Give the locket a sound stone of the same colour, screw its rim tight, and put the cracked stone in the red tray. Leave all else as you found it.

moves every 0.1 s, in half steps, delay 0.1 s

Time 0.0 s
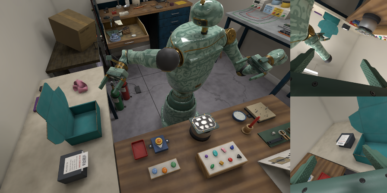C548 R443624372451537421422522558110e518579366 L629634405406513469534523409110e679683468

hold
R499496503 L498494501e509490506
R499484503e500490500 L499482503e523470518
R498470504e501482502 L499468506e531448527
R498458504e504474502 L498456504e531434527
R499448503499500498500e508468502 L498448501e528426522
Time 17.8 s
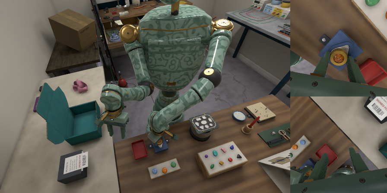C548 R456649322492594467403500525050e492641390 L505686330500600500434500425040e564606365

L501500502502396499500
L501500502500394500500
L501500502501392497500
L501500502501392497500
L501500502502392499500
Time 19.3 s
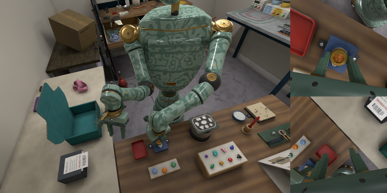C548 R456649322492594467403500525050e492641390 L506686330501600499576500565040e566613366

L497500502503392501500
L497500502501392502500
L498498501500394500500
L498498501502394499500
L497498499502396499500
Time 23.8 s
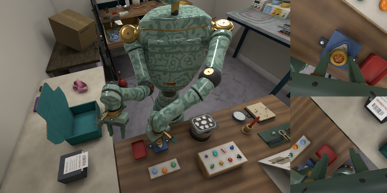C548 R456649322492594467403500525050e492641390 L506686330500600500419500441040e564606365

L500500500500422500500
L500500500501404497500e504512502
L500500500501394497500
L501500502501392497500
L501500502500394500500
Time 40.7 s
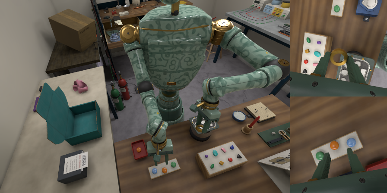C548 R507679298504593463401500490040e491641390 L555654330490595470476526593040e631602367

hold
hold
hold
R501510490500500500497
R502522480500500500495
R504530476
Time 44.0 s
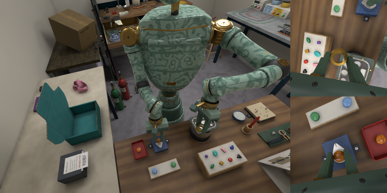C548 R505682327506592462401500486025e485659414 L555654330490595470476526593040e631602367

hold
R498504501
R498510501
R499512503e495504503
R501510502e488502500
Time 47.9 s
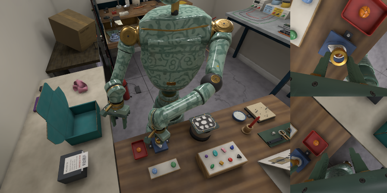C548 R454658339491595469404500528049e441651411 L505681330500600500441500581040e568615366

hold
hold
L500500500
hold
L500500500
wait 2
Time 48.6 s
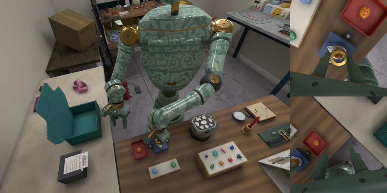C548 R455658339491595469404500528049e441651411 L506681330500600500441500581040e568615366

L503508501
L504516502
L502518503500498500500
L501516502
L500512500
L500508500500504500500
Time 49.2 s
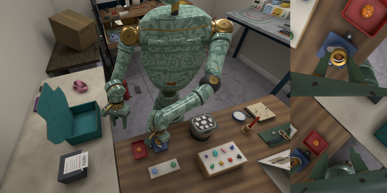C548 R455658339491595469404500528049e441651411 L506685330500600500440500580040e567617367

L500504500500526500500
L500502500498554501500
L500502500498580501500
L500502500501596502500
L500502500501604502500
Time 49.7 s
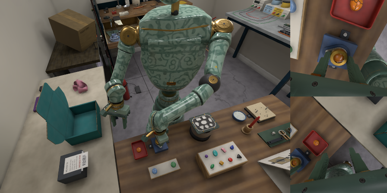C548 R455658339491595469404500528049e441651411 L506686330500600499471501596040e567616367

L500502500498606501500
R500500500 L500502500498608501500
L500502500498608501500
L500502500498608501500
L498502501498606501500
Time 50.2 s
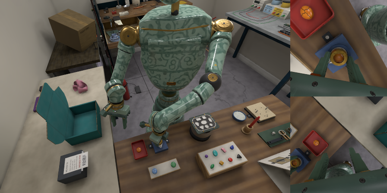C548 R455658339491595469404500528049e441651411 L506686330499600500562500579040e567613366

L498502501500606500500
L498502501498606501500
L499502503498608501500
L499502503498608501500
L499502503498606501500
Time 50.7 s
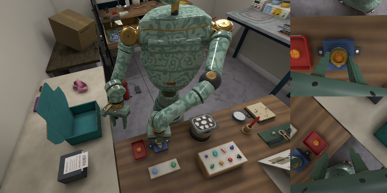C548 R455658339491595469404500528049e441651411 L506686330500600500600500493040e566610365

L498502501499606503500
L499502503499606503500
L501502502499606503500
L501502502499606503500
L501502502500606500500
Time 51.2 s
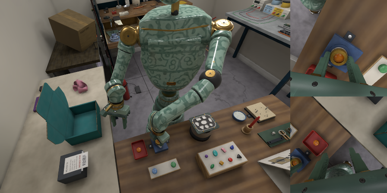C548 R455658339491595469404500528049e441651411 L505686330500600500551500414040e565608365

L501502502500606500500
L501502502499606503500
L501502502499608503500
L501502502501608502500
L501502502500606500500e498504501
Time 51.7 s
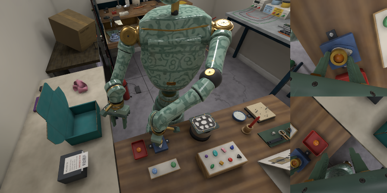C548 R455658339491595469404500528049e441651411 L505686330500600500458500409040e565606365

L501502502498606501500
L501502502499606503500
L501502502499604503500
L500502500498590501500
L500502500498570501500
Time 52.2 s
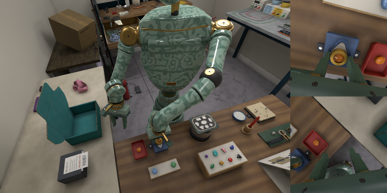C548 R455658339491595469404500528049e441651411 L506686330500600500402500482040e565605364

L500502500501540502500
hold
L500502500500502500500
hold
L500500500
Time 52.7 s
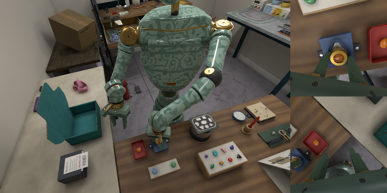C548 R455658339491595469404500528049e441651411 L506686330500600500401500515040e564605364

hold
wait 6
L500500500500500500510
L500502500500498500509
L498502501500494500500
L498500501500472500500
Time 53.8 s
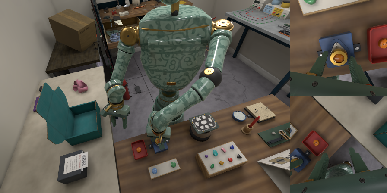C548 R454658339491595469404500528049e441651411 L506686330500600500401500514049e564605365

L500500500500446500500
L500500500500418500500
L500498500499398498500
L501498502501390497500
L501498502502388499500
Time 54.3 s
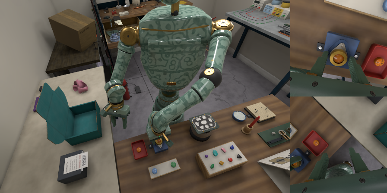C548 R455658339491595469404500528049e441651411 L506686330500600500408500460049e564606365

L500498500502386499500
L500498500501386497500
L500500500499388498500
L500500500499388498500
L500500500502388499500
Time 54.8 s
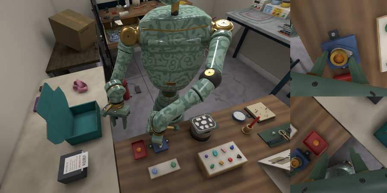C548 R454658339491595469404500528049e441651411 L506686330500600500487500401049e565607365

L500498500502388499500
L500498500501386497500e505512504
L503498501501386497500
L503500501499388498500
L500500500499388498500
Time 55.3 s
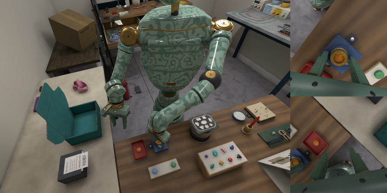C548 R454658339491595469404500528049e441651411 L506686330500600500578500437049e566609365

L498500501502388499500
L498500501502386499500
L501500502501386497500
L501498502501388497500
L500498500502388499500
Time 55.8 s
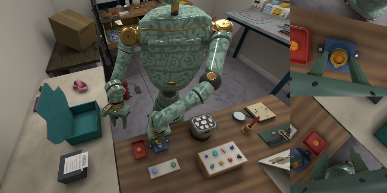C548 R454658339491595469404500528049e441651411 L506686330500600500594500535049e566611366

L500498500502390499500
L500500500501406497500
L501500502499426498500
L501500502500456500500
L502500499500482500479
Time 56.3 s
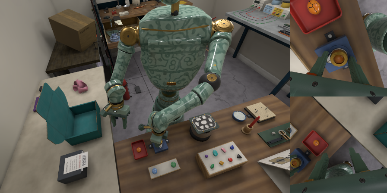C548 R454658339491595469404500528049e441651411 L506686330500600500528500596049e567614366

L500498500500500500500
L500498500500510500500
L498498501500530500500
L498498501498554501500
L500498500498582501500
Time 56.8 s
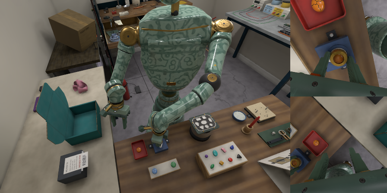C548 R455658339491595469404500528049e441651411 L506686330500600500534500594040e566613366

L500498500499602503500
L500500500499612503500
L500500500498614501500
L500500500498612501500
L498500501499612503500
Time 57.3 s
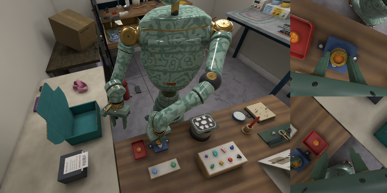C548 R455658339491595469404500528049e441651411 L506686330500600500595500533040e566611365

L499500503499612503500
L499500503499614503500e502500499
L501500502499614503500
L501500502499612503500
L501500502499612503500
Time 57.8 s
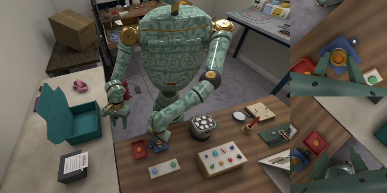C548 R455658339491595469404500528049e441651411 L506686330500600500577500436040e566609365

L499500503499612503500
L499500503501614502500
L499502503501614502500
L501502502501614502500
L501502502499612503500
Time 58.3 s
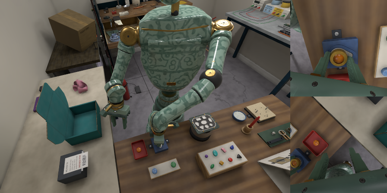C548 R455658339491595469404500528049e441651411 L506686330500600500485500401040e565607365

L501502502499612503500
L501502502500612500500
L500500500500614500500
L500500500498610501500
L500500500498594501500
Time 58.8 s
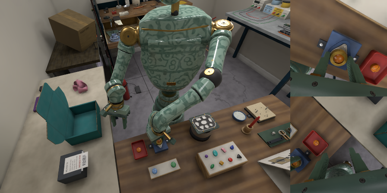C548 R455658339491595469404500528049e441651411 L506686330500600500408500461040e564605365

L500500500500574500500
L500500500500542500500
L500500500498516501500
hold
L500500500500500500500
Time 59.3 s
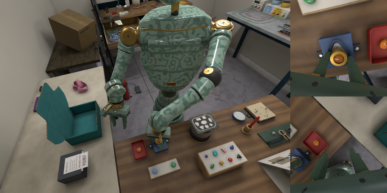C548 R455658339491595469404500528049e441651411 L506686330500600500401500515040e564605364

hold
hold
L500500500500498500510
L500500500500494500509
L500500500500472500500
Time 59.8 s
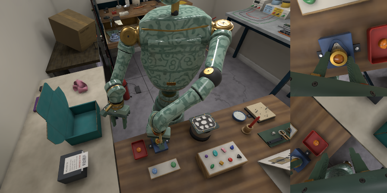C548 R455658339491595469404500528049e441651411 L506686330500600500401500515040e564605365

L500498500499446498500
L501498502501418497500
L501498502502398499500
L500500500502390499500
L500500500501388497500e505512504
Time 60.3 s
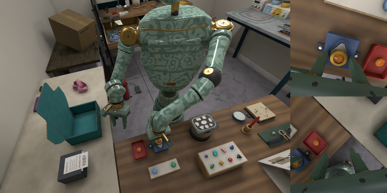C548 R454658339491595469404500528049e441651411 L506686330500600500408500460049e564605365

L499500503501388497500
L501498502499386498500
L500498500499386498500
L500500500502388499500
L500500500502388499500
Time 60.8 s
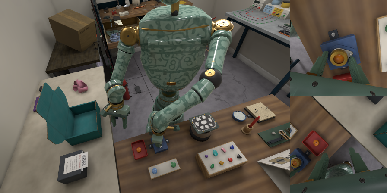C548 R455658339491595469404500528049e441651411 L506686330500600500497500400049e565608365

L502498499501386497500
L500498500501386497500
L501498502499388498500
L501500502499388498500
L500500500502388499500
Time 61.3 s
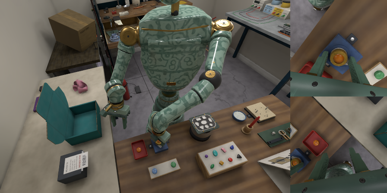C548 R454658339491595469404500528049e441651411 L506686330500600500578500437049e566609365

L500500500502388499500
L500498500501388497500
L501498502501386497500
L501500502501386497500
L500500500502388499500e503518505
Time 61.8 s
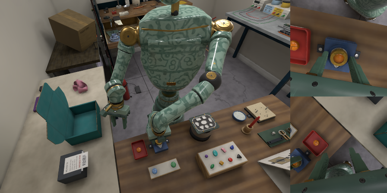C548 R454658339491595469404500528049e441651411 L506686330500600500594500534049e566611365

L498498501502390499500
L501500502501404497500
L501500502499426498500
L500500500500458500500
L500498500500484500479
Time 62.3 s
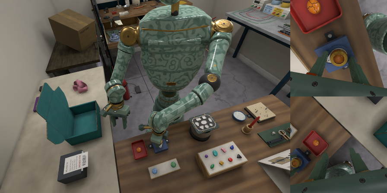C548 R454658339491595469404500528049e441651411 L506686330500600500528500596049e567614366

L501500502500500500500
L501500502500510500500
L500500500500530500500
L500500500498554501500
L500500500498582501500
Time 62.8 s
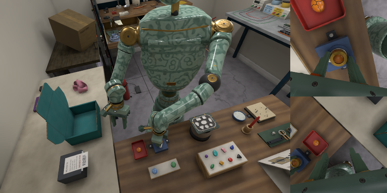C548 R455658339491595469404500528049e441651411 L506686330500600500534500594040e566614366

L500500500498602501500
L500500500498610501500
L500500500499612503500
L500500500499614503500
L498500501499614503500
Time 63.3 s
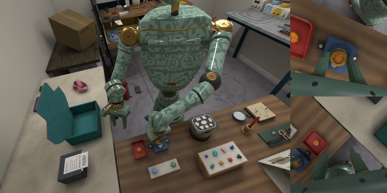C548 R455658339491595469404500528049e441651411 L506686330500600500594500533040e566611366

L498500501497612502500
L498502501498612504500
L500502500499614503500
L500502500499614503500
L500502500499612503500
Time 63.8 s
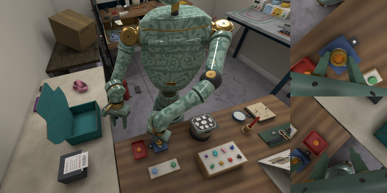C548 R455658339491595469404500528049e441651411 L506686330500600500570500428040e565608365

L498502501499612503500
L498502501499612503500
L498502501501614502500
L499502503501614502500
L499502503499612503500
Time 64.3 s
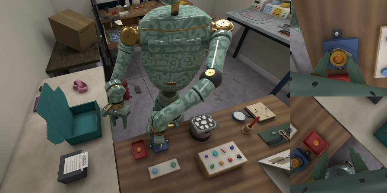C548 R455658339491595469404500528049e441651411 L506686330500600500475500403040e565606365

L499502503499612503500
L501502502501614502500
L501502502500614500500
L501502502498610501500
L499502503500594500500
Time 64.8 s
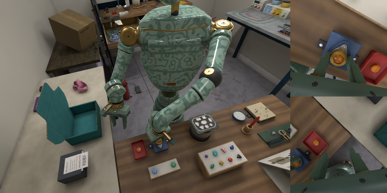C548 R454658339491595469404500528049e441651411 L506686330500600500404500471040e565605364

L499502503500574500500
L499502503500542500500
hold
L501502502500502500500
hold
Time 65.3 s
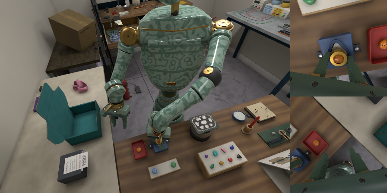C548 R455658339491595469404500528049e441651411 L506686330500600500401500515040e564604364

L500500500
hold
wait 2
L501500502500498500510
L499500503500492500509
L499502503500472500500
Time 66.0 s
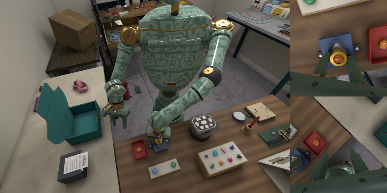C548 R455658339491595469404500528049e441651411 L506686330500600500401500515040e564604364

L499500503500446500500
L499500503502418499500
L500500500501398497500
L500500500501390497500
L500500500502388499500
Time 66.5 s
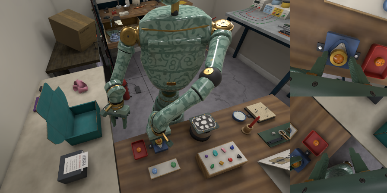C548 R454658339491595469404500528049e441651411 L506686330500600500408500460049e564605365

L500498500502386499500
L501498502501386497500
L501498502499388498500
L500500500499388498500
L500500500502386499500
